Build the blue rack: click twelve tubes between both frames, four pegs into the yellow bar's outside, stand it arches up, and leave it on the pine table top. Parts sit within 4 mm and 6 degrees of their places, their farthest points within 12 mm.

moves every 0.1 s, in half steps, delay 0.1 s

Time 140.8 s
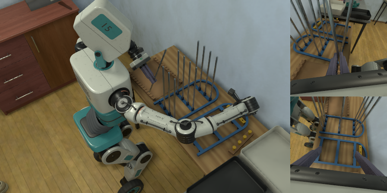C551 R576808469472584547586501551128e525757411 L492825540554560441436483425008e400773631

L525502456495520470500
L524508459496518472500
L519514467498514478500
L514520477498510485500
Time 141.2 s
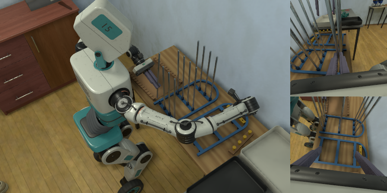C551 R576808469472584547586501551128e525757411 L498826531556546431424496435008e407778629

L507518489499506491500
L502516496
hold
hold
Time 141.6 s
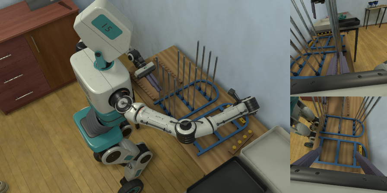C551 R576808469472584547586501551128e525757411 L499830528556542429421500438008e410781628

hold
L498506501
L498514501
L500522500
L500528500
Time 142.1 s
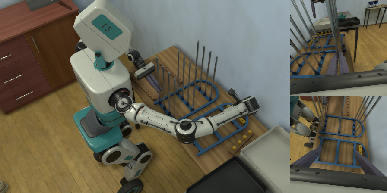C551 R576808469472584547586501551128e525757411 L499831528556542429421500438008e410782628

L498532501501500502500
L499532503502500503500
L499526503500500504500
L498524504503500505500
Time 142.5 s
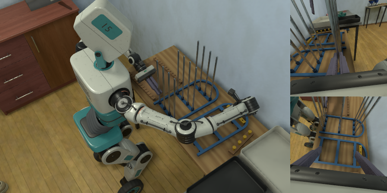C551 R576808469472584547586501551128e525757411 L499837528556543429421500438008e411784627

L496524505
hold
hold
L498512501502500503500
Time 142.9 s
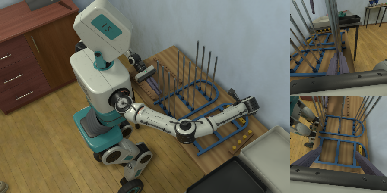C551 R576808469472584547586500551128e525757411 L499837529556543429421500438008e412784627

L500502500500500500510
L500500500500500500507
hold
hold
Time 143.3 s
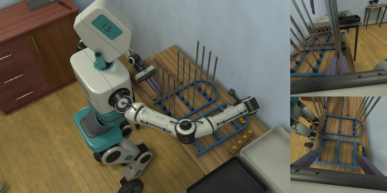C551 R576808469472584547586501551128e525757411 L499837528556543429421500438008e411784627

hold
hold
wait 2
R498514504496500498460 L492498514
R495532508490500495460 L483498529499498498525e465494508
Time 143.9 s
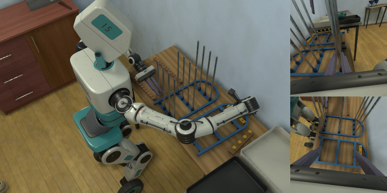C551 R576808469472584547586501551128e525757411 L499837528556543429421500438015e411784627

R492556514481500488460 L474494549498492497500e429502511
R489576521473500484460 L470488566498484497500e408502508
R488586522469500481460 L480480578496474493500e403490506
R488592519469498481462 L488476583495468492500e414482502
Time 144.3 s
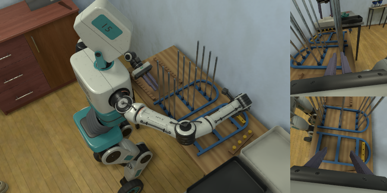C551 R575820472479591534586501551088e525758410 L494836539561541432426501433021e398783629

R488594519469498481500 L493472587494466490500e421478498
R489590521469500481500 L492468590492468486500e428466493
R490580518473500484500 L491468591490472485500
R493570511480500487500 L489466589489476483500
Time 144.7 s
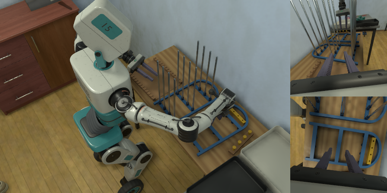C551 R572840477492599511586501551050e528758415 L491830559579532448445502417040e379777629

R495550508488500491500 L489466585489484483500
R498530504495500496500 L487466581488492481500
R499518503499500498500 L486466579488500481500
R500510500 L483464582488508481500e476498489
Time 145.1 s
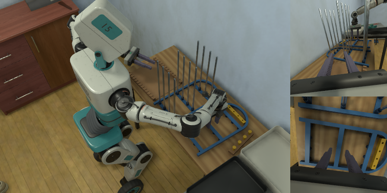C551 R571852479499600501586500551050e531761420 L489822578589517457456502410040e368771626

L481466575488514481500e490504495
L483478556490514487500
L491484534493510493500
L497492514
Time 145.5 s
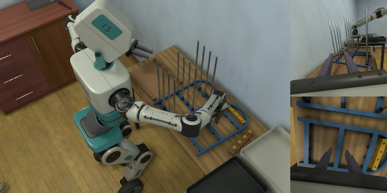C551 R571853479500600500586500551050e531761420 L485815594586502449449500414040e366770625

hold
hold
L500500500500500500500
hold
hold
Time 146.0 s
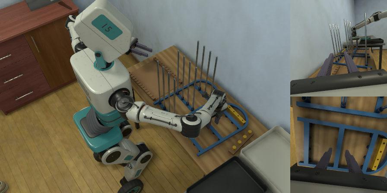C551 R571853479500600500586500551050e531761420 L485814595585500447447500415040e366770626

R499510498499502498500
R499522498
R500534500
R500538500e507504515
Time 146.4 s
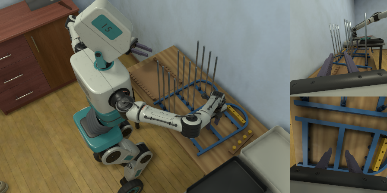C551 R571856479500600500586500550050e531762421 L485814596585500447447500415040e366770626

R500532500e505502511
R501518502e502508503
R500510500500502500500e500506500
hold
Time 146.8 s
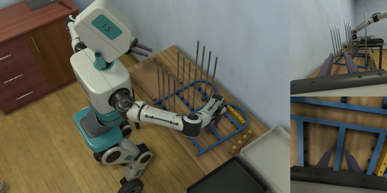C551 R571862479500600500586500550050e532764423 L485814596585500447447500415040e366770626

hold
R498498501500500500460
R500500500500500500460
R500500500500500500460
